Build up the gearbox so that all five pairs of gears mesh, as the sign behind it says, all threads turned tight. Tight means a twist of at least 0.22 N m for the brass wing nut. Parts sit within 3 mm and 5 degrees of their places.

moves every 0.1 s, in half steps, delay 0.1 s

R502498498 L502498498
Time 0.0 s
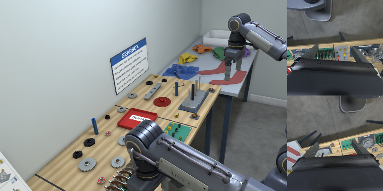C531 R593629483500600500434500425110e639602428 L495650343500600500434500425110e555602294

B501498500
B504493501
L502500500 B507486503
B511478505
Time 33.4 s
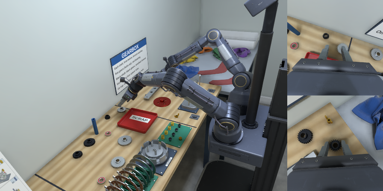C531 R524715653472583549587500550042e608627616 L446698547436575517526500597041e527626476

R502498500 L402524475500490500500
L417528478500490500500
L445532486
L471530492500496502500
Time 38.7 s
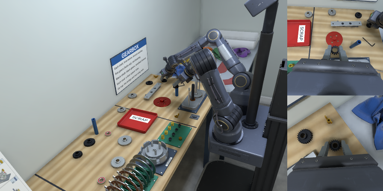C531 R524715653472583549587500550042e608627616 L539679563447575539558500581024e556604469

L607480518500510500500
L599486518500508500500
L575498512500506500500
L550510508
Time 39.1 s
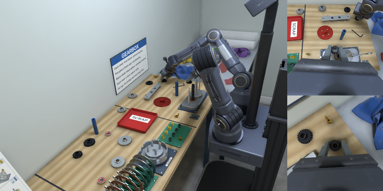C531 R525715653472583549587500550042e608627616 L560675567449575542563500577024e559603475

L524512502
hold
L502500498
hold
hold
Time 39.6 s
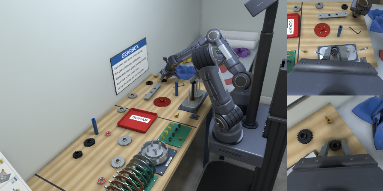C531 R524716653472583549587500550042e608627616 L564677568449575542564500577024e559603480

L500502498
L500508498
L500514498
L502518498e489504511
L502524498
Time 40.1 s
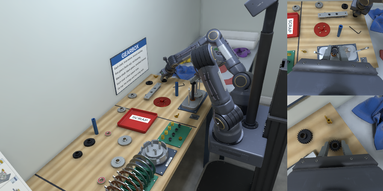C531 R524716653472583549587500550042e608627616 L564679568449575542564500577024e559603481

L500534496
L502552498
L502564498
L502578498
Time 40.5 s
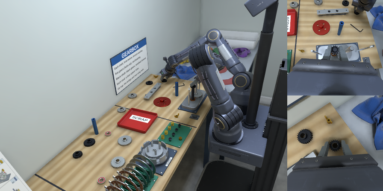C531 R524715653472583549587500550042e608627616 L564686568449575542564500577024e557604486

L502580498
L502570498
L502554498
L502536498
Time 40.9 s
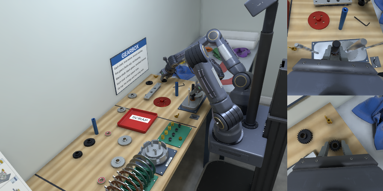C531 R524716653472583549587500550042e608627616 L564702568449575542564500577024e554608498

L502522498
hold
hold
hold
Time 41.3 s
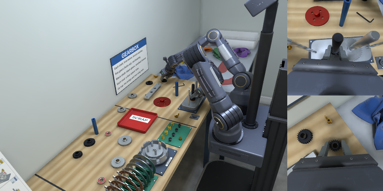C531 R524716653472583549587500550042e608627616 L564708568449575542564500577024e554610503

R500498498500500500460 L500500498500500498517
R500498498500500500460
R500498498500500500460
hold
hold
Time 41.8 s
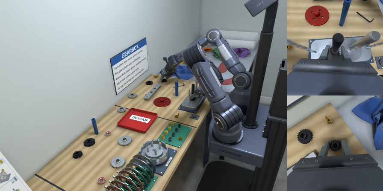C531 R524716653472583549587500550042e608627616 L564708568450576542564500577041e554610502

R502498498500500500469 L502498498
hold
hold
R502482496 L500484498
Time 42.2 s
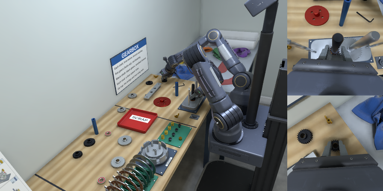C531 R524716653472583548587500550024e608627616 L564708568450576542564500577041e554610502

R503456492500498500500 L500456498
R510430475500494500500 L500424498e505476438
R524418448500492500500 L502396496e510472421
R536426422500490500500 L496386494500498500500
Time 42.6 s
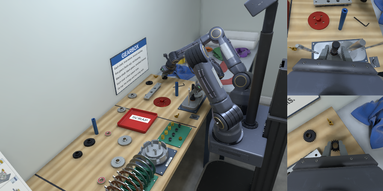C531 R526706650471583548585500552024e612623615 L564697568450576542564500577041e555607495

R543442405500488500500 L489382489498492500500
R546456397500488500500 L468410474496488498500
R548462393500488500500 L438448451496484496500
R548462393500488498500 L413490431498482496500
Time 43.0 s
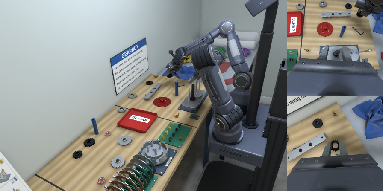C531 R535695632466583545581500559024e623612607 L560677564449577538560500580041e558603479

R548462391500488498500 L403514424496480496500
R548462393500488500500 L407524425496480494500
R550462395500488500500 L407526427496478494500
R550462393498486500500 L407526425496478494500
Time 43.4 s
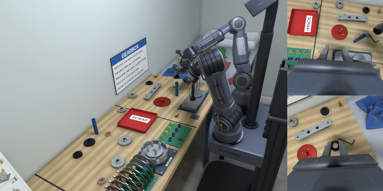C531 R544688610463582543575500566024e634605598 L541679550447580529548500588041e562602463

R550462393498486498500 L407526425496478494500
R548464395498488500500 L409524427496478494500
R546462395500490500500 L409524429496476494500
R546464397500490500500 L409524427498476494500
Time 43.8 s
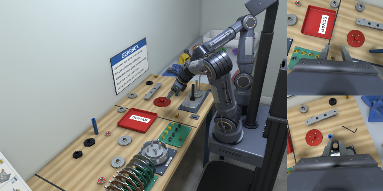C531 R556679586459583538568500573024e648601589 L519686533448584517532500595041e566602455

R548468397500490498500 L407524427498476494500
R541484413498492500500 L409524425498476494500
R529506438 L409524427498476494500
R515516467 L409526427498478494500
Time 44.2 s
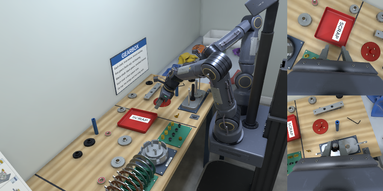C531 R563675570457583536564500577024e652601587 L502690520450586509517500599041e565603454

R505510486 L409526429499478492500
L409524427499478492500
R502498498 L411524429498480494500
L411524427500480496500
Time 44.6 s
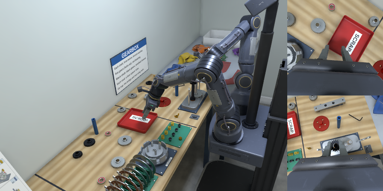C531 R564677568457583536564500577024e650601587 L483696505454589501502500600041e558605454

L411524429500480496500e448530494
L411526429500482494500
L417530432500484494500
L434532445500486496500
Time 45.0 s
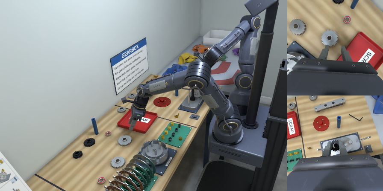C531 R564677567457583536564500577024e650601587 L463703489459591495487500599041e545613453

L458536467500490500500
L479530484
L494514496
L502500498500500500500
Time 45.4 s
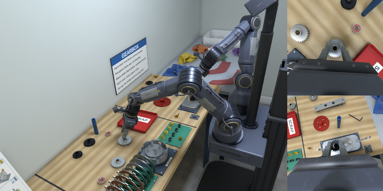C531 R564677567457583536564500577024e650601587 L457708484460591493483500599041e540616453

L504496500
hold
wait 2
R502500502 L502498502
hold
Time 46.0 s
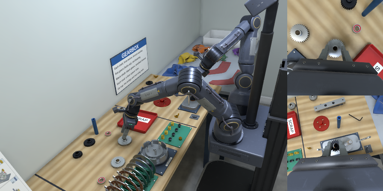C531 R564677567457583536564500577024e650601587 L457708484460592493483500599041e540617453

R504500502
hold
hold
R502502500 L502520500
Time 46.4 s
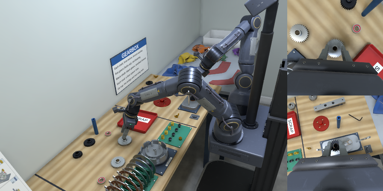C531 R564678568457583536564500577024e651601587 L457708484460592493483500599041e539617453

R500508500 L500538502
R500514500 L500540502
R502518500 L502526502500498502500
R504520500 L504510500
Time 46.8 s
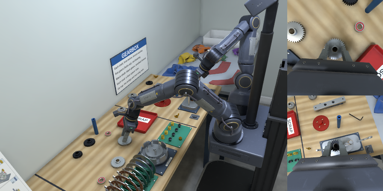C531 R564680568457583536564500577024e649601588 L456715484460592493483500598041e537619454

R504528500 L504504500
R502542500
R502554500
R502564500
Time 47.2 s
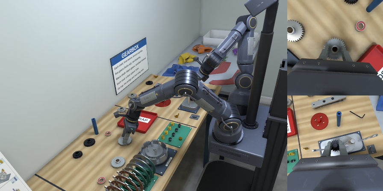C531 R564687568457583536564500576024e645601589 L457716484460591493482500598041e536619455

R502568500e433508517
R502558500
R504546500
R504530498
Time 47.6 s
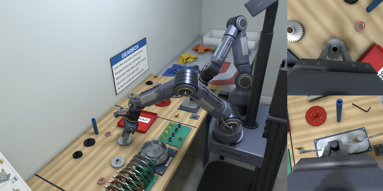C531 R564700568457583536564500577024e633602591 L457716484460591493482500598041e536619455

R502518500
R502506500
hold
hold
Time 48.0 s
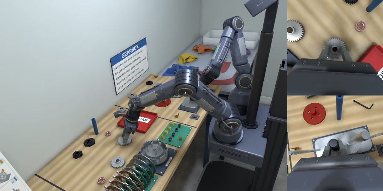C531 R564703568457583536564500577024e628603592 L457716484460591493482500598041e536619455

hold
R502500500500500500517 L502498500500500500460
hold
hold
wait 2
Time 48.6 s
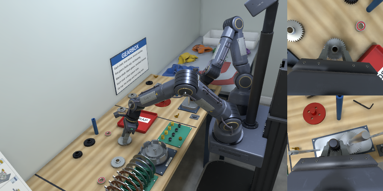C531 R564704568457583536564500577037e628603592 L457716484460591493482500598036e536619455

hold
R502494500 L502492502
R502472500 L508472507500502500500
R502444500 L515446517500504500500
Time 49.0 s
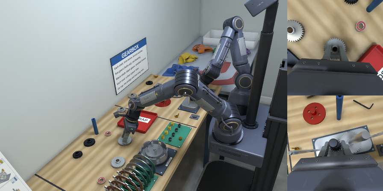C531 R564703568457583536564500577041e628603592 L457716484460591493482500598025e536619455

R504414500 L533428541500506502500
R506398506500502500500 L549424564500508502500
R506398527500508500500 L562434581500510500500
R510414553500514500500 L566448585500510500500
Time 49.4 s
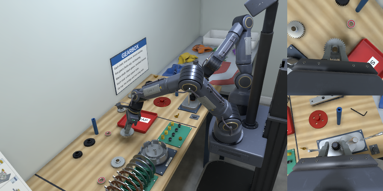C531 R564688568457583536565500576041e643601589 L462704492459591494486500599025e543614455

R514444583500518500500 L567460589500512500500
R518470604502518500500 L569464591500512500500
R519486614502520500500 L571466590500512500500
R519492616500522500500 L571468590500512500500
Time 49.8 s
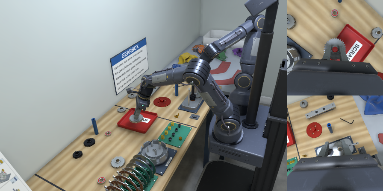C531 R566675583462583540573500569041e659601585 L475696510459591497494500600025e548609459

R521494614500524500500 L576468588500512500500
R521492616502524500500 L578468586500512500500
R520492612502524500500 L580470580500512500500
R519492614502526500500 L586470579502514500500
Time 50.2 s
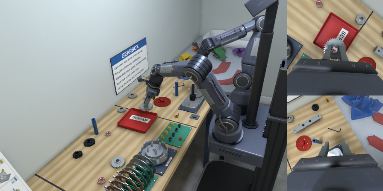C531 R570674610470583547584500555041e663601581 L492689530459591501503501600025e550607465

R520494612500524500500 L587470575502514500500
R521494614500524500500 L591468571500514500500e500498526
R521494614502524500500 L591470567500512498500
R520492610502524500500 L593470565500512498500
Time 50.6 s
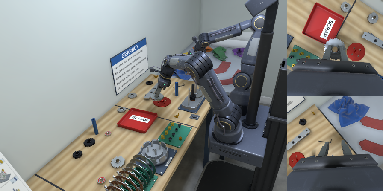C531 R574673630477583550591500541041e660601583 L508684543459591505512500599025e551606469

R518492612502522500500 L597470564500512500500
R520492610502520500500 L600470560500512500500
R518494606502518500500 L598470554500512500500
R517492596502518502500 L600472552500512500500
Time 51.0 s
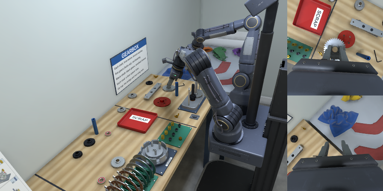C531 R578672656487583554597499525041e652602590 L530678558460591508521500598025e552605478

R512494575500514502500 L602472552502512500500
R510494555500508500500 L605474550502512500500
R506496529 L605476550500510500500
R503498508502502500500 L605484550500510500500
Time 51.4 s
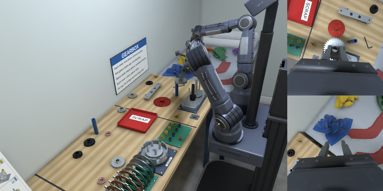C531 R580671670491583554599500517041e648603594 L548673568461591511528500596025e554605485

L597500547500508500500
L587514541502506500500
L562528529500504500500
L533534515
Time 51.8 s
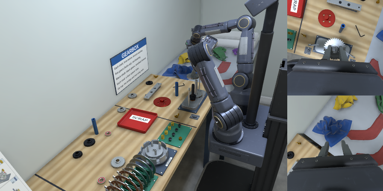C531 R580671672491583555599500516041e648604595 L568673578461591513533500594025e559606499

L512524503
hold
hold
hold
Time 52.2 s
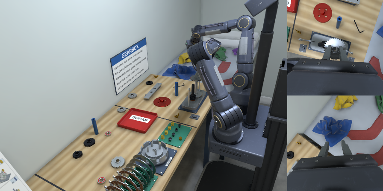C531 R580671672491583555599500516041e648604595 L572678580462591513534501594025e560608504

hold
R500496496 L498496496
L496498494
R498496494 L498498494
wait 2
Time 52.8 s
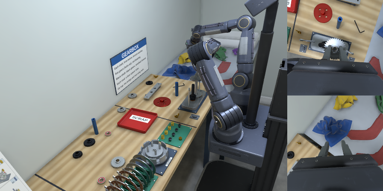C531 R580671671491583555599500516041e648604595 L571678580462591513534500594025e560608503

hold
L502500496
L502506498
L502512498
L502516498
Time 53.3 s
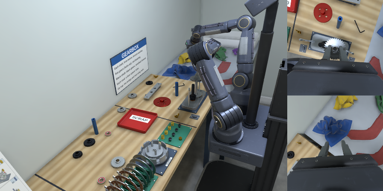C531 R580671671491583555599500516041e648604595 L572679580462591513534500594025e560608503

L500520496
L500526496
L502540496
L502552498e488514521
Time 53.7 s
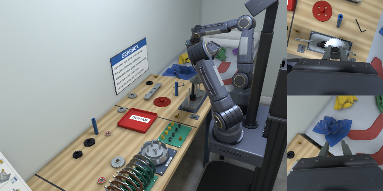C531 R580671671491583555599500516041e648604595 L572684580462591513534500594025e559608505

L500562498
L500566498
L502560496
L502544496
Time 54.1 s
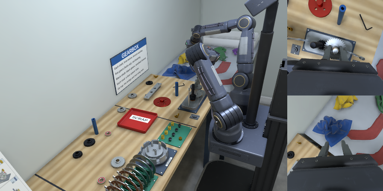C531 R580671671491583555599500516041e648603595 L572698580462591513534501594025e558612511

L502526496
L500516498
hold
hold
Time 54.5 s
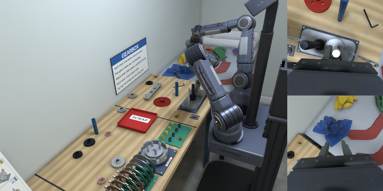C531 R580671671491583555599500516041e648603595 L572704580462591513534501594025e557613513

hold
L502498496502500500517
hold
L500498498
hold
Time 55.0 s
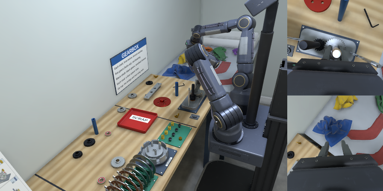C531 R580671671491583555599500516041e648603595 L572704580462591514534500594025e557613513

hold
hold
R496498498 L500494496
R475506490500496500500 L500472496
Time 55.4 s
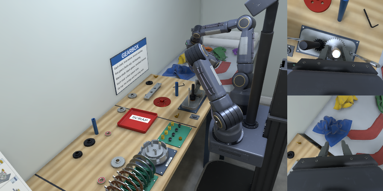C531 R580671671491583555599500516041e648603595 L572704580462591514534500594042e557613513

R449518482500494500500 L500442496
R420530476500492500500 L496412496
R402534473500490500500 L489398491
R392538470500488500500 L470398478500498500500
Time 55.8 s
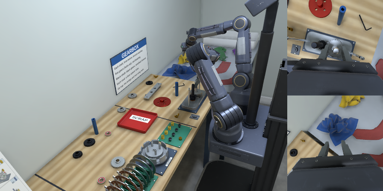C531 R568675668489583554598500520041e642605599 L571691580462591514534500594042e558610508

R390540468502486500500e431530539 L449408462500494502500
R390538468502486500500 L428434448502492504500
R392538468500486502500 L414460441502492506500
R394538468500484502500 L407486437502492506500
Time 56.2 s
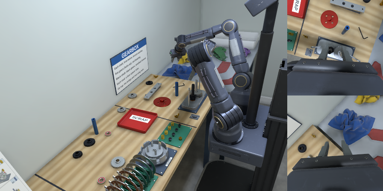C531 R546684662484583554596499529041e628611606 L560675572460591513531499595042e557605494

R390540468500484502500 L403500432502490506500
R392538470502484500500 L405510433502488506500
R392538470502486500500 L405514433502488506500
R392542470500486500500 L403516432501490508500
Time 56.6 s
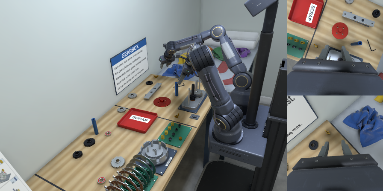C531 R523692656478583551592499540041e611619610 L540675559455589511524500597042e556603478

R396542470500486502500 L407516435501490508500
R402544471500488502500 L407518437501488508500
R410544473502490502500 L405518435502488506500
R437542481500492500500 L407516435500488506500
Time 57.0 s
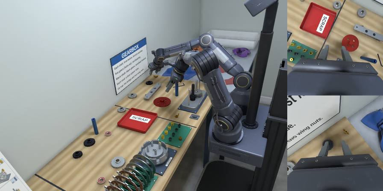C531 R500703650474583549588500548041e590634608 L518679544450586508515499599042e558603466

R463536489500494500500 L405516435499488508500
R486520497 L407516437501488508500
R496506498 L408516437501488508500
L407516435501486508500
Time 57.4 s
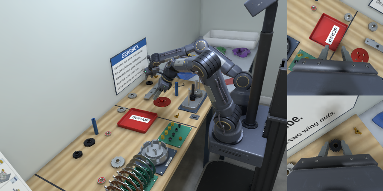C531 R494708648473583548587499550041e586639608 L500683532446584505508500600042e558603462

L405516435499488508500
L403516434499488508500
L405518435499488510500e470516496
L407516437499488510500
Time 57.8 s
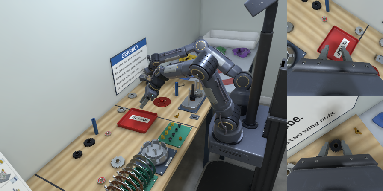C531 R494708648472583548587500550041e585639608 L480686519441581500499500600042e555605461

L407516437499486508500
L405516435499486508500
L405518435499488508500
L407516437499488508500
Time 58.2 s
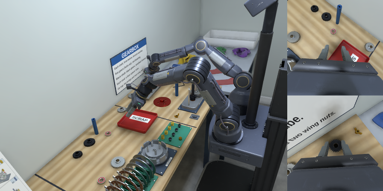C531 R494708648472583548587500550041e586639608 L461690506437578493490500599042e548609460

L405516435499488508500
L407516437499488508500
L407516437499488510500
L407514437499490508500
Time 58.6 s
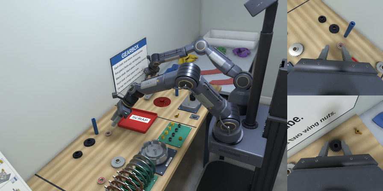C531 R494708648472583548587500550041e586639608 L441694493435575488481500598042e539615461

L406514439499490508500
L407516437497490508500
L407518437497490508500e442566500
L408518439500490506500e442574498
